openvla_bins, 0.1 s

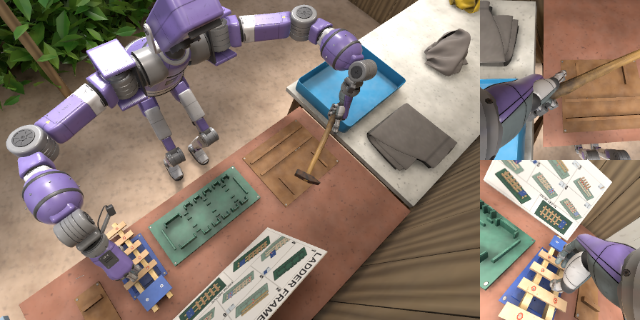R -327 307 816, -8 42 90, 69 68 -26, 34, tips 15 21 124, 24 70 125, 7 70 125, -10 40 65. L 310 -161 1056, -77 26 59, -58 -68 -46, 0, tips 64 -97 79, 22 -38 63, 5 -41 52, -12 -41 47. Base. Camera 1770, 8 -42 -90

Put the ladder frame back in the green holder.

128 128 129 128 128 128 79 128 128 128 128 129 128 128 129 128 128 128 128 128 128 128 128 128 128 0 128 128 128 128 128 128 128 128 128 128 128 128 128 128 128
